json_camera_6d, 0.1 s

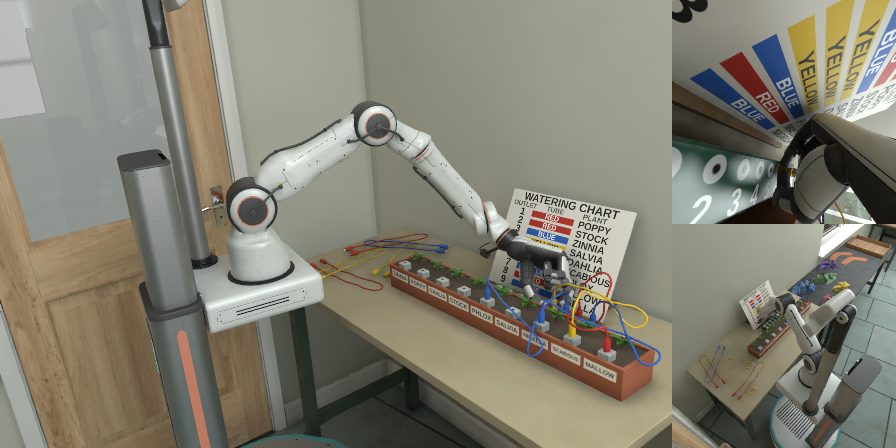R 552 210 1423, 8 89 -46, 99 -10 -1, 0, tips 23 51 155, 26 79 158, 9 64 89, -14 61 79, -31 59 72. Base. Camera 1558, -10 -94 -33
{"arm": {"position": [0.552, 0.210, 1.423], "rotation": [0.059, 0.452, 0.890, 0.995, -0.103, -0.014], "gripper": 0.000, "thumb": [0.023, 0.051, 0.155], "index": [0.026, 0.079, 0.158], "middle": [0.009, 0.064, 0.089], "ring": [-0.014, 0.061, 0.079], "little": [-0.031, 0.059, 0.072]}, "base": [0.000, 0.000, 0.000]}

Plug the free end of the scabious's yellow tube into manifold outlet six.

{"arm": {"position": [0.551, 0.212, 1.423], "rotation": [0.056, 0.453, 0.889, 0.995, -0.098, -0.013], "gripper": 0.002, "thumb": [0.023, 0.049, 0.155], "index": [0.026, 0.080, 0.158], "middle": [0.009, 0.064, 0.089], "ring": [-0.014, 0.061, 0.079], "little": [-0.031, 0.060, 0.072]}, "base": [0.000, 0.000, 0.000]}
